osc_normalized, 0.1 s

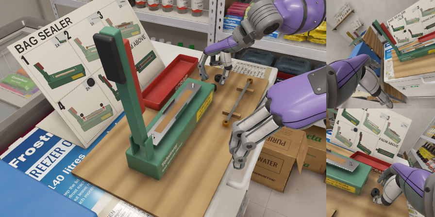R 566 -358 53, 10 20 -97, 89 -46 0, 39, tips 15 17 124, 24 71 126, 6 70 125, -10 42 59. L 482 105 274, 0 0 -100, -100 0 0, 96, tips 15 12 123, 21 -106 124, 4 -106 125, -13 -107 122. Camera 587 360 556, 14 -74 -66, -99 -14 -6

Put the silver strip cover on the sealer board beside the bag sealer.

[0.006, 0.005, 0.121, -0.031, 0.024, 0.015, -0.11, -0.002, 0.009, 0.000, 0.000, 0.000, 0.000, 0.000, 0.000, 0.000, 0.000, 0.007, 0.010, 0.000, 0.000, 0.000, 0.000, 0.000, 0.000, -1.00, 0.000, 0.000, 0.000, 0.000, 0.000, 0.000, 0.000, 0.000, 0.000, 0.000, 0.000, 0.000]
